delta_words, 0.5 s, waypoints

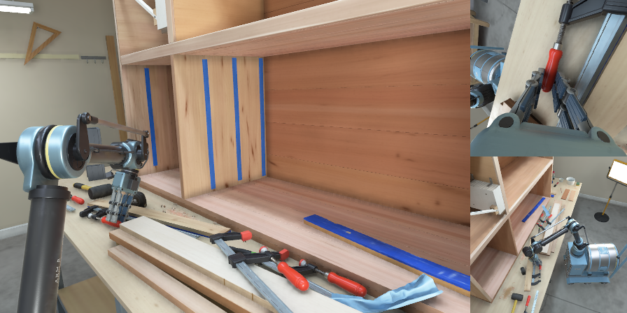R -446 442 1154, -25 89 -39, 47 47 75, 25. Camera 436, -1 20 98, 100 4 0

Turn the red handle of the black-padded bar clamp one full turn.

R right 1 down 1 away 1 tipnear 2 cw 1 tipleft 1 open 15
